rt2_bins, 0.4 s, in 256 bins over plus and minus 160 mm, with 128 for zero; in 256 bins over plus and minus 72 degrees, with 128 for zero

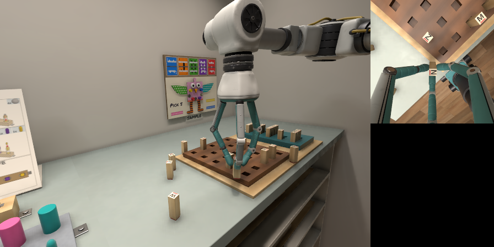R 435 1 72, 0 0 -100, -95 -30 0, 14, tips 0 -13 200, 13 8 199, -10 6 199. Base. Camera 183 303 258, 81 -53 -23, -56 -83 -5

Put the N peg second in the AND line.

0 145 60 154 128 128 183 255 128 128 128 128 128 128 128 128 128 128 128 128
